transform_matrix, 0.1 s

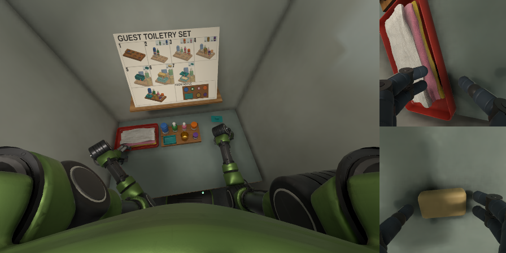R 476 -244 831, 10 2 -99, -14 99 0, 83, tips 0 -50 145, 12 50 146, -12 50 146. L 361 417 894, 51 -15 -85, -82 23 -53, 43, tips 0 31 146, 12 -29 146, -12 -30 147. Base. Head 0 60. Camera 99 1 1711, 50 0 -87, 0 -100 0
right matrix: -0.984 -0.144 0.101 0.476 -0.143 0.990 0.018 -0.244 -0.103 0.003 -0.995 0.831; gripper: 0.083; thumb: 0.000 -0.050 0.145; index: 0.012 0.050 0.146; middle: -0.012 0.050 0.146
left matrix: -0.276 -0.816 0.508 0.361 -0.961 0.234 -0.145 0.417 0.000 -0.528 -0.849 0.894; gripper: 0.043; thumb: 0.000 0.031 0.146; index: 0.012 -0.029 0.146; middle: -0.012 -0.030 0.147
base: 0.000 0.000 0.000
head: 0.002 1.051

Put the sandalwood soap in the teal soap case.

right matrix: -0.984 -0.145 0.103 0.477 -0.144 0.989 0.018 -0.243 -0.104 0.003 -0.995 0.827; gripper: 0.082; index: 0.012 0.049 0.146
left gripper: 0.044; thumb: 0.000 0.032 0.146; middle: -0.012 -0.030 0.146
head: 0.004 1.051
